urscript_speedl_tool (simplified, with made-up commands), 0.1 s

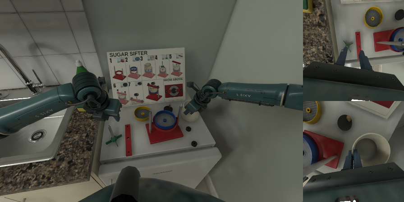R 186 505 457, -25 93 26, 71 0 70, 4. L -158 402 333, 5 95 29, 99 0 -15, 36. Base. Head -8 43. Camera 1424, 0 68 73, 100 0 0

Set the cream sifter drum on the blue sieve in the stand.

right: speedl(in_tool([0.059, -0.023, -0.146, 0.00, 0.00, 0.00]), a=5)
right: rq_move(255)
left: speedl(in_tool([0.000, 0.000, 0.000, 0.00, 0.00, 0.00]), a=5)
left: rq_move(172)
set_base([0.000, 0.000, 0.00])
set_head([0.00, 0.00])
